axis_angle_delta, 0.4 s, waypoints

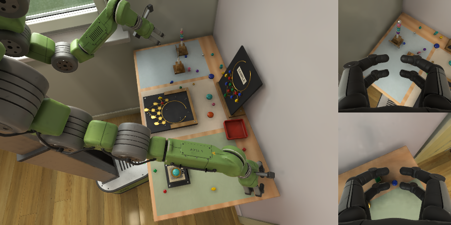R 608 -534 16, 47 -36 -81, -61 -79 1, 20, tips 18 -18 131, 18 18 130, -18 18 130, -18 -18 130. L 497 204 201, 54 20 -82, 34 -94 0, 22, tips 18 19 130, 18 -19 131, -18 -19 131, -18 19 131. Base. Camera 314 -494 804, 11 44 -89, 91 -40 -8

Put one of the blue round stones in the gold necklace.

right position: 0.0 0.1 -0.7; rotation: 0.35 -0.31 -0.88 0.9; gripper: 2.0; thumb: 0.0 -0.1 0.0; index: 0.0 0.0 0.0; middle: 0.0 0.0 0.0; ring: 0.0 0.0 0.0
left position: -0.1 -0.1 0.0; rotation: 0.09 0.52 -0.85 0.2; gripper: 2.3; thumb: 0.0 0.1 0.0; index: 0.0 0.0 0.0; middle: 0.0 0.0 0.0; ring: 0.0 0.0 0.0
base: 0.0 0.0 0.0
